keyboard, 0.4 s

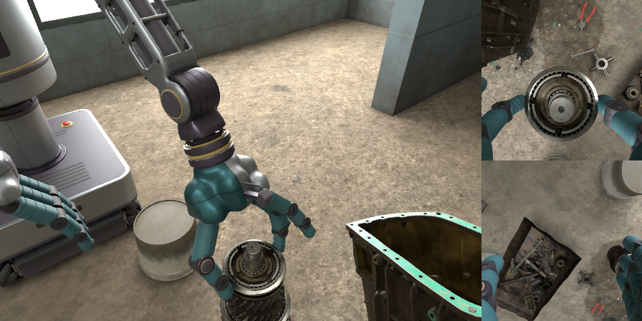R -434 484 360, 0 100 0, 82 0 57, 202, tips 0 -119 232, 37 116 235, 0 116 235, -37 116 235. L -1 559 388, 27 92 -28, -73 0 -68, 119, tips 0 75 232, 37 -135 227, 0 -73 235, -37 -135 227. Camera 1004, -3 61 79, 100 4 0

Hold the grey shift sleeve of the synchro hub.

L> r15 s1 x15 index 0 6 4 ring 0 6 4
